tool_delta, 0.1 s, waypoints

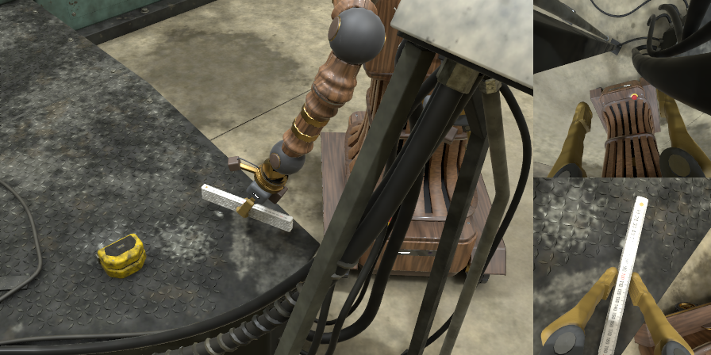R -45 939 963, -41 88 22, 48 0 88, 16. L 311 677 819, 0 100 0, -100 0 5, 100. Camera 1252, 0 66 75, 100 0 0

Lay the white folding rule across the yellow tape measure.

R546454482507500487485 L500500500500500500500
